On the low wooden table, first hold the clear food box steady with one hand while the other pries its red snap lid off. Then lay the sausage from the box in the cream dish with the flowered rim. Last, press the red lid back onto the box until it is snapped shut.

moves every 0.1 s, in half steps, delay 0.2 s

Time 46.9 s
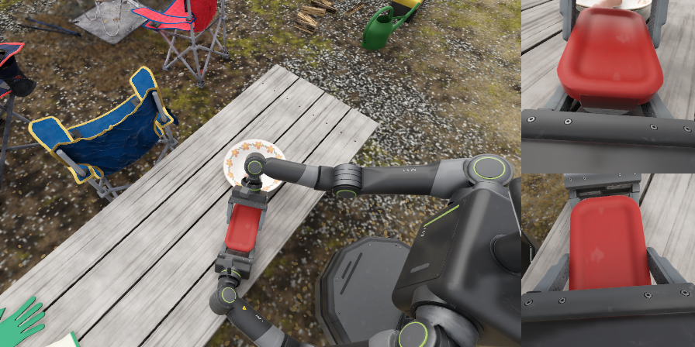C561 R495734326485572433402499521097e576698351 L494744317520539590598500478077e541735227

R504494501
hold
hold
R504494500 L502498500
hold
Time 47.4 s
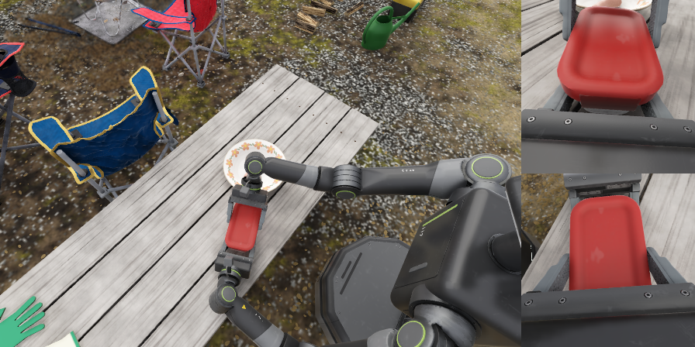C561 R495734326485573434402500522097e576698350 L494744318521538590597500478077e541735227

hold
R502498500498500500513
hold
R504496500
hold
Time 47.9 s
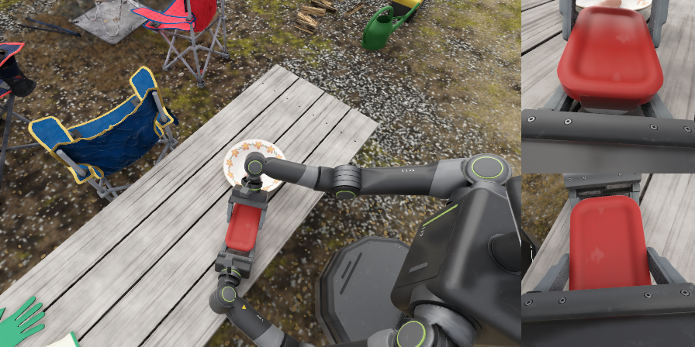C561 R495734326485573434402500522097e576698350 L494743318520538590598500478077e541735227

L502498500
hold
R504496503
R506484513
R509470527
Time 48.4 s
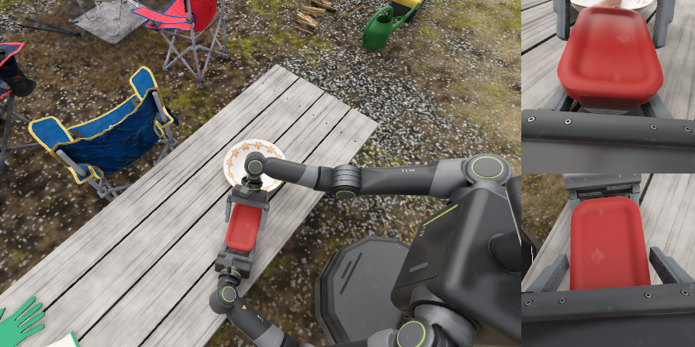C561 R496734326485573433402500522110e576698350 L494744318520539590597500478077e541735227

R511454541
R514444553 L502496500
R515434561 L502486500
R516430563 L502476500
R516428563 L498468500500498500500
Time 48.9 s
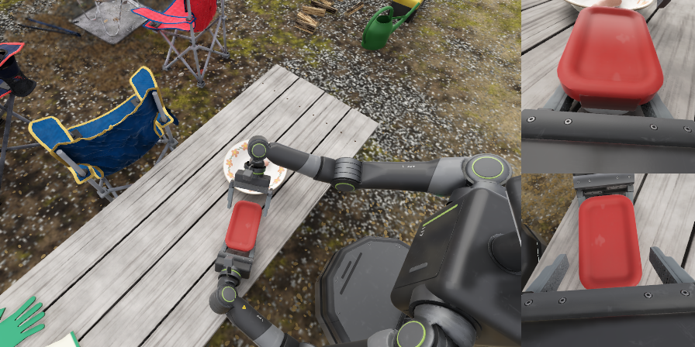C561 R498721339485573433402500522110e577695359 L494743318520539590598500478077e541735227

R515434559 L490466497500494500500
R514446547 L475472491502486502500
R510460533 L460482485502478500500
R506480517 L447490480500470500500
R505492505 L439496477500466500500
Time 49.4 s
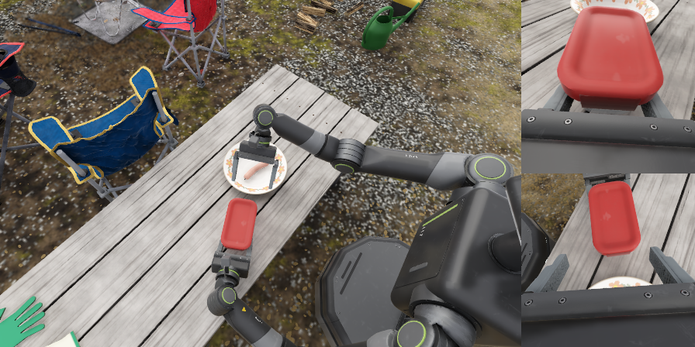C561 R501706352485573433402500522110e577688368 L489736316513539591599500486077e539733224

L435498476500464500500
L433498476500464502500
L433496476500464502500
L434498474500464500500
L436498474500464500500
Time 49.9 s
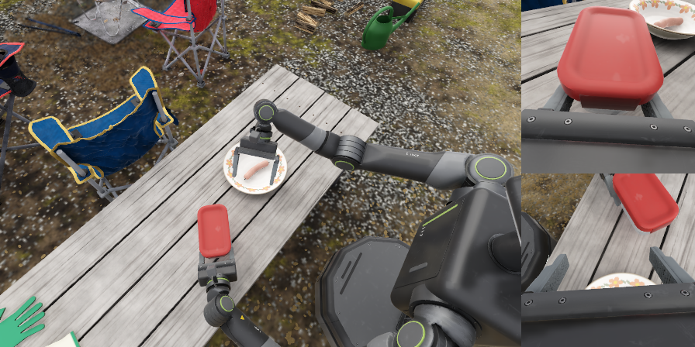C561 R502704354485573433402500522110e577686369 L469735309480539590598500522077e538731218

L436496474500464502500
L434496472500464502500
L434498472500464500500
L438498471500464500500
L443500475500466502500
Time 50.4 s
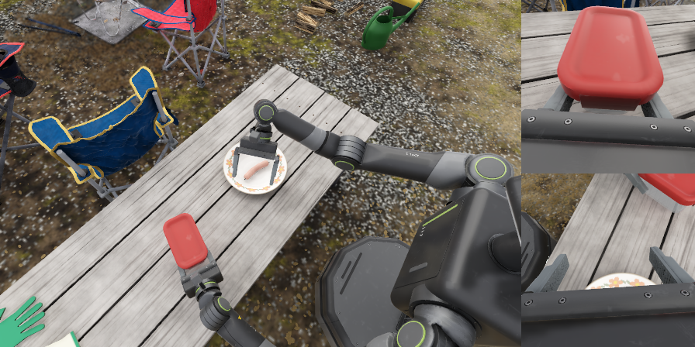C561 R502704353485573433402500522110e577686369 L450736302450539578584500554077e536729218

L455508479500474502500
L470516486500482500500
L485522492500490500500
L496524499
L500520500500498502500
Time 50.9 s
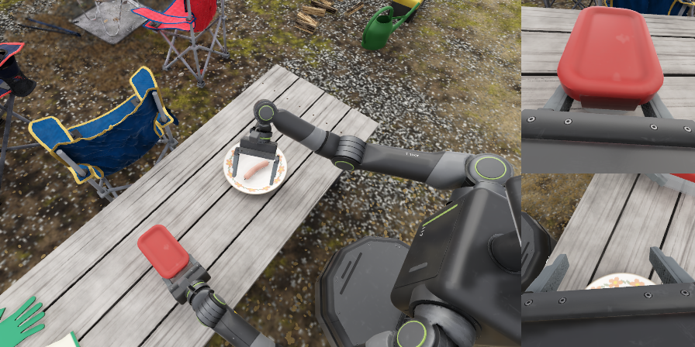C561 R502704353485573433402500522110e577686369 L439739297435539565571500571077e535729221

L502512500500498500530
L504504500
hold
hold
hold
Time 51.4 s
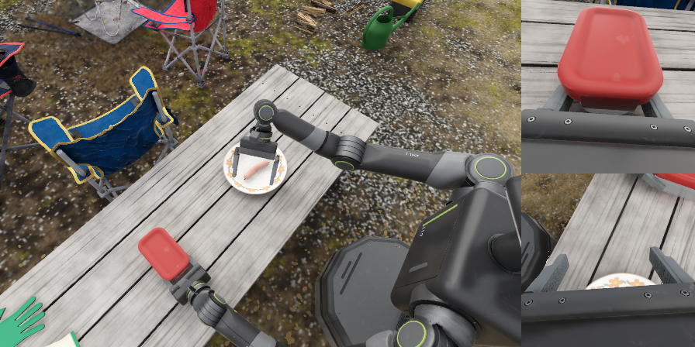C561 R502704353485573433402500522110e577686369 L439743297434539564570500572086e537731223

hold
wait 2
L511492493
L522486481
L533476470
L540464463
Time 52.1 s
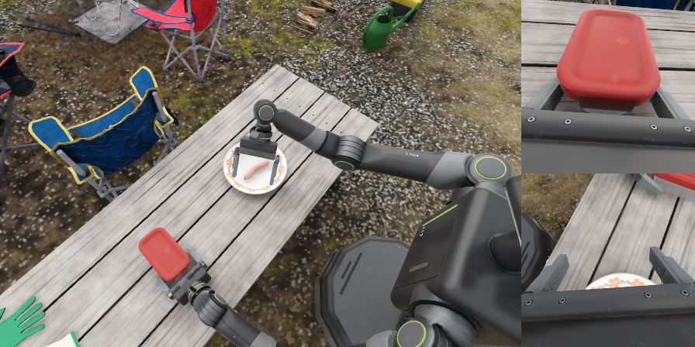C561 R502704354485573433402500522110e577686369 L440743296434539564570500572107e537731222

L544452460
L545442458
L547438458
L545440458
L536450467
